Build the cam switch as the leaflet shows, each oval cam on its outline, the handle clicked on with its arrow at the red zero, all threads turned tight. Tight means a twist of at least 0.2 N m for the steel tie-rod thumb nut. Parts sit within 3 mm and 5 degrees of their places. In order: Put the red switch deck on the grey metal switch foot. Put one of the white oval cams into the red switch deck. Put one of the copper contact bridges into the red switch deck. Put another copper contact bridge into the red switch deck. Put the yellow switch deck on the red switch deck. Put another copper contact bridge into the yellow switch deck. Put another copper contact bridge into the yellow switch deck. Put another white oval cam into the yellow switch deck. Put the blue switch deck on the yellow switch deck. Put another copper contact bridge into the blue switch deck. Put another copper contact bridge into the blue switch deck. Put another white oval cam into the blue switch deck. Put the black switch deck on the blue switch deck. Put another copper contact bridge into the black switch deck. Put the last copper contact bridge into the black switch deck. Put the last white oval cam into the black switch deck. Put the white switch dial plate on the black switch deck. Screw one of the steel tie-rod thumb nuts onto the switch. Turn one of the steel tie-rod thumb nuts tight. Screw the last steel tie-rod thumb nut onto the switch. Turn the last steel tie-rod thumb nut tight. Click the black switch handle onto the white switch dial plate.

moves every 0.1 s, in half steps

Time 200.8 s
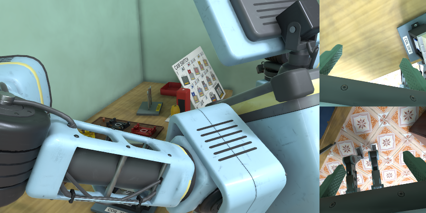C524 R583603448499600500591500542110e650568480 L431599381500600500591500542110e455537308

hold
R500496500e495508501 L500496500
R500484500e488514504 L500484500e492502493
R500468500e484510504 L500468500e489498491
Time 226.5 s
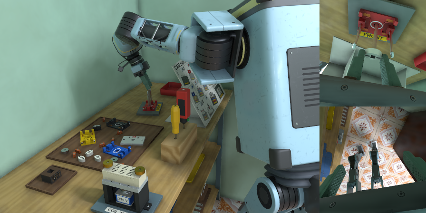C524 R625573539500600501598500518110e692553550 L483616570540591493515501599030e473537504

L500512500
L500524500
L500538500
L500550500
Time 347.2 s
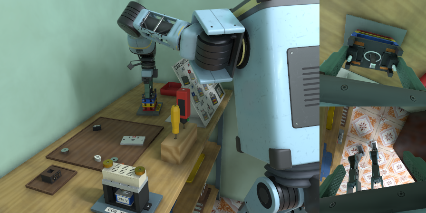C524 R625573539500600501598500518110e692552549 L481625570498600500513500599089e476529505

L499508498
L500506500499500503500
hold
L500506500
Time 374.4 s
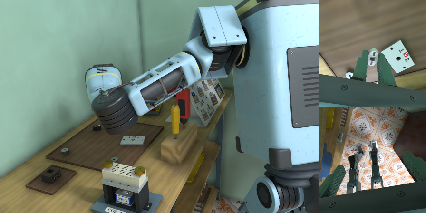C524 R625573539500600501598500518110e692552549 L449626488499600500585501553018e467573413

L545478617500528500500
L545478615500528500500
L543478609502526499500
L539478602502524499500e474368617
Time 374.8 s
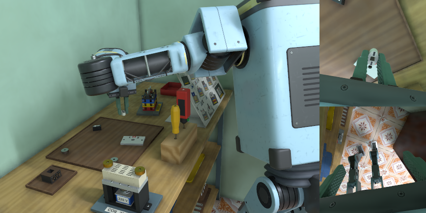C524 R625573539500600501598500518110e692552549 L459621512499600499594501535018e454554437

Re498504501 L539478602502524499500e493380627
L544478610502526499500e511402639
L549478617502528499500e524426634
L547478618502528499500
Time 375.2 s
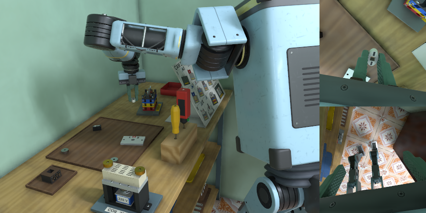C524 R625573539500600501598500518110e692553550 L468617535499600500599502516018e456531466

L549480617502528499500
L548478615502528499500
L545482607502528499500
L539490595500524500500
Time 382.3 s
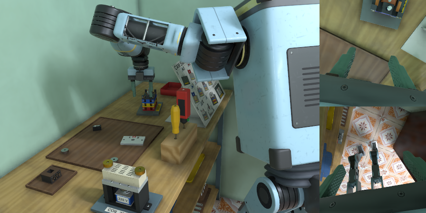C524 R625573539500600501598500518110e692553550 L476617537500600501599500487064e458528473

L476538378498500501513
L479534388498500501500
L482532396497500499513
L484534397e508622368
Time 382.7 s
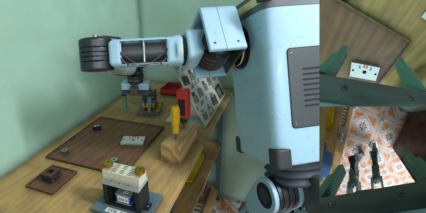C524 R625573539500600501598500518110e692553550 L472624514500600501599500487090e453546444

L482534396497500499509e530612370
L477536397e542586378
L481542406e548564397
L488542433
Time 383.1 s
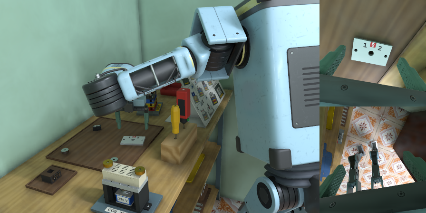C524 R625573539500600501598500518110e692553549 L468633493500600501599500487099e462566419

L494536467
L498524489
hold
hold
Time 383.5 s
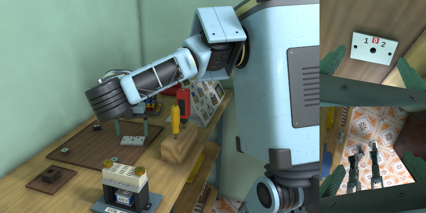C524 R625573539500600501598500518110e692553549 L468637490500600500599500487099e464568415

L500500500
hold
L499506503
L499514503500498500500
L499522503
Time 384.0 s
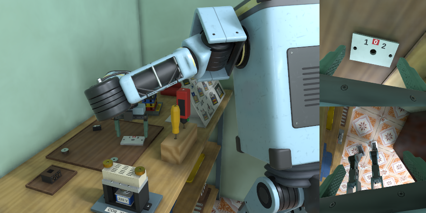C524 R625573539500600501598500518110e692553549 L468639491500600500599500488099e464568415

L501526502
L500524500
L500520500
L500512500
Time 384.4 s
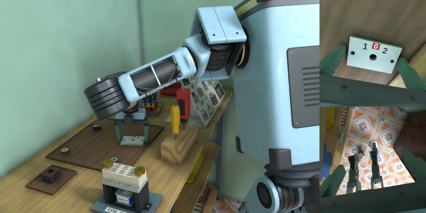C524 R625573539500600501598500518110e692553549 L468644491500600500599500488099e463568417

hold
hold
L500500500500500500487
hold
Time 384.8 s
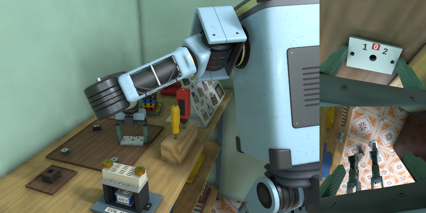C524 R625573539500600501598500518110e692553549 L468644491500600500599500488089e463568417

hold
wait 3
L500486500
L499470503
L500452510500494500500
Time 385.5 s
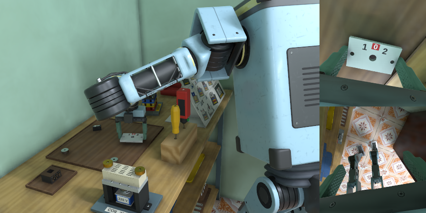C524 R625573539500600501598500518110e692553549 L468639491500600500599500488089e463568416

L501442523500486500500
L500442556500470500500
L497452587500454500500e454442592
L496462600500448500500e454414612
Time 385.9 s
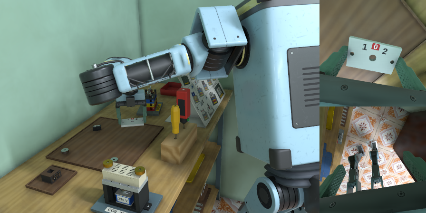C524 R625573539500600501598500518110e692553549 L468628505500600500599500514089e458562427

L498470599500448500500
L500470602501444502500e485382627
L506466615503436501500e505390640
L516468622502434499500e519416640
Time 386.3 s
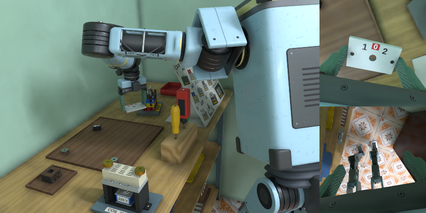C524 R625573539500600501598500518110e692553550 L468622528499600500583501556089e454537456

L527464627502432499500e533438635
L536466626502430499500
L542466621502430499500
L544470613502434499500
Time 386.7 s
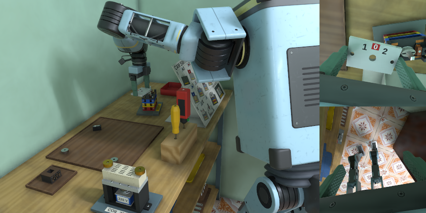C524 R625573539500600501598500518110e692553549 L475614555500600499544500590089e463526484

L542478603500442500500e553498590
L532492582500454500500e543510570
L521508551500470500500
L510510525503486501500
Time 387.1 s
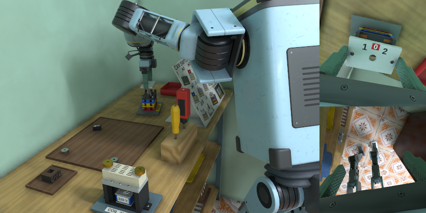C524 R625573539500600501598500518110e692553550 L481614570500600499515501599089e472527500

hold
hold
L497498499
L497500499500500500500
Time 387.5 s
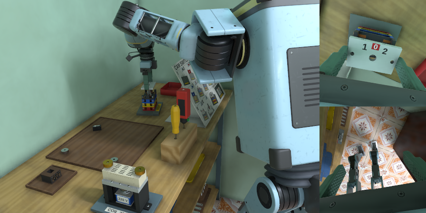C524 R625573539500600501598500518110e692553550 L481614570500600500515500599089e473528501

L500502500
L502504499
L502508499
L500510500
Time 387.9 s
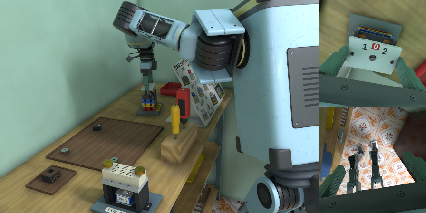C524 R625573539500600501598500518110e692553550 L482616570500600500515500599089e473528501

L498510501501498502500
L500510500
L500510500500500500500
L500510500
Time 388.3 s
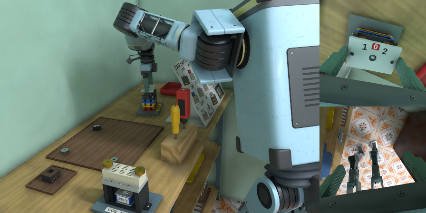C524 R625573539500600501598500518110e692553550 L482618570500600500514500599089e473529501

L500510500
L500512500
L500510500
L500510500
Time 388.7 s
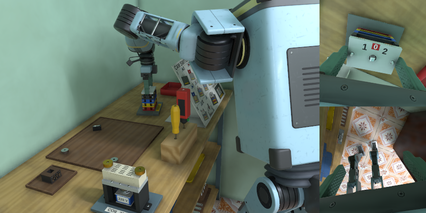C524 R625573539500600501598500518110e692553550 L482620570500600500514500599089e473530502

L500510500
L499512498
L499514498
L499516498
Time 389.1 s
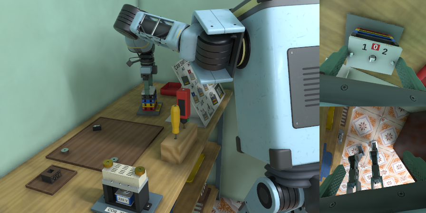C524 R625573539500600501598500518110e692553549 L482621570500600501514499599090e473531502

hold
hold
L499506498
L499502498
L499500498
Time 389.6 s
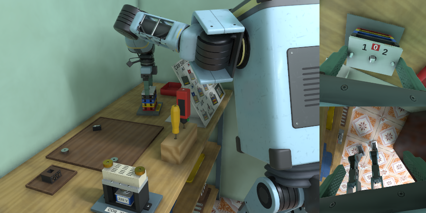C524 R625573539500600501598500518110e692553550 L482621570500600500514500599089e473531502

L500496500
L500496500500500500500
hold
hold
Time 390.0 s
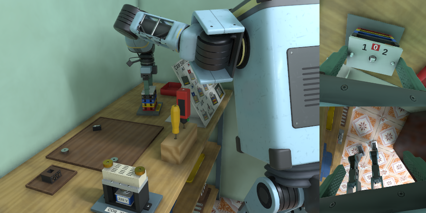C524 R625573539500600501598500518110e692553550 L482620570500600500514500599089e473531502

hold
L500498500
L500496500
L500492500497500499500
L502490499
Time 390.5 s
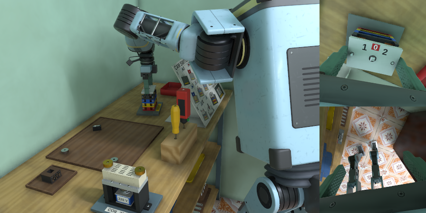C524 R625573539500600501598500518110e692553550 L482619570500600499514501599089e473530502

L502488499497502499500
L500488500497502499500
L500490500497500499500
L500492500497500499500
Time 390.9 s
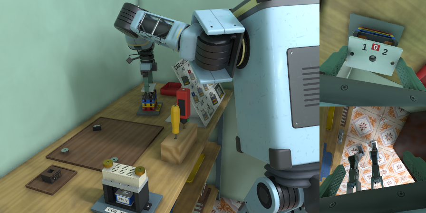C524 R625573539500600501598500518110e692553550 L482617570501600497515503599089e474529502

L500498500
L501506502
L502510499
L500510500
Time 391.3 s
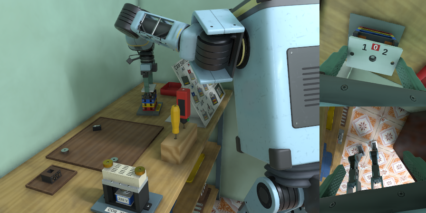C524 R625573539500600501598500518110e692553550 L482618570501600497515503599089e474530503

L500510500
L500512500
L500512500
L500512500
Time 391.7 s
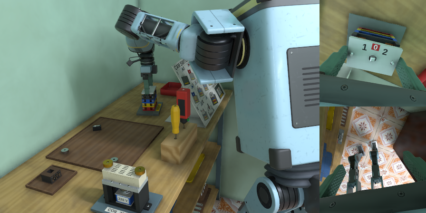C524 R625573539500600501598500518110e692553550 L482621570501600497515503599089e474531503

L500510500
L500508500
L500506500
L500504500
